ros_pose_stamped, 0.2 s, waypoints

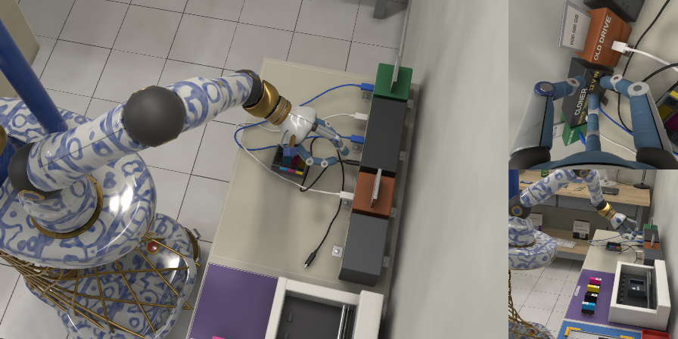R 554 338 103, 85 2 -52, -52 11 -85, 26, tips 0 -22 146, 18 10 146, -18 10 145. Base. Camera 679 -269 1303, -21 37 -90, 91 41 -4
pose: {position: {x: 0.5541, y: 0.3381, z: 0.1030}, orientation: {x: -0.585, y: 0.647, z: -0.319, w: 0.370}}
gripper: {position: 0.0259}
thumb: {thumb_x: 0.0000, thumb_y: -0.0216, thumb_z: 0.1459}
index: {index_x: 0.0179, index_y: 0.0103, index_z: 0.1455}
middle: {middle_x: -0.0178, middle_y: 0.0101, middle_z: 0.1454}
base: {forward: 0.0000, left: 0.0000, turn_left: 0.000}

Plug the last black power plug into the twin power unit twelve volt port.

pose: {position: {x: 0.5543, y: 0.3180, z: 0.1145}, orientation: {x: -0.532, y: 0.700, z: -0.344, w: 0.331}}
gripper: {position: 0.0233}
thumb: {thumb_x: 0.0000, thumb_y: -0.0206, thumb_z: 0.1469}
index: {index_x: 0.0179, index_y: 0.0103, index_z: 0.1465}
middle: {middle_x: -0.0179, middle_y: 0.0102, middle_z: 0.1464}
